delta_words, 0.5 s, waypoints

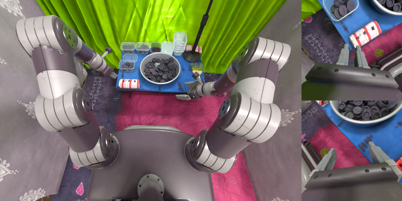R 193 679 412, -55 73 41, 58 -2 81, 94. L -222 627 490, 24 93 26, 72 0 -69, 21. Camera 739, 0 89 45, 100 0 0

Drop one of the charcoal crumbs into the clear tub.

R right 0 tipaway 0 L right 85 down 39 away 20 cw 9
